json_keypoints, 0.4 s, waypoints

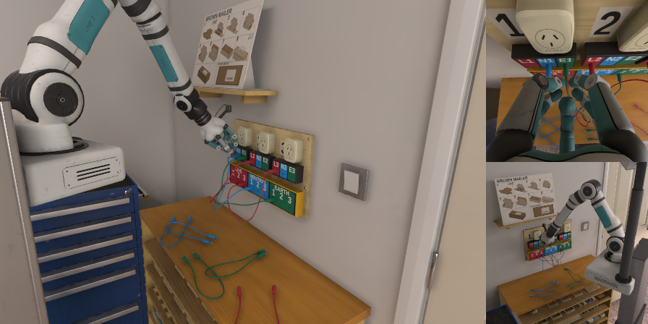R 667 -38 339, 59 -29 -76, -81 -27 -52, 21, tips 0 -18 147, 17 -6 147, 10 14 147, 12 -17 93, -16 -5 146. Camera -250 -697 593, 81 53 -26, 55 -84 2
{"arm": {"points": [596.5, -2.9, 429.6, 683.5, -32.3, 349.7, 650.5, -43.4, 328.3], "thumb": [0.0, -17.9, 146.7], "index": [17.5, -5.8, 146.6], "middle": [9.5, 13.6, 146.7], "ring": [12.4, -16.7, 93.4], "little": [-15.5, -4.8, 146.2]}}

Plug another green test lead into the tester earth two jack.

{"arm": {"points": [572.5, -2.7, 457.7, 651.5, -25.0, 367.7, 616.5, -36.4, 349.3], "thumb": [0.0, -18.0, 146.7], "index": [17.6, -6.0, 146.7], "middle": [9.8, 14.5, 146.3], "ring": [12.5, -16.8, 93.4], "little": [-15.4, -4.8, 146.2]}}
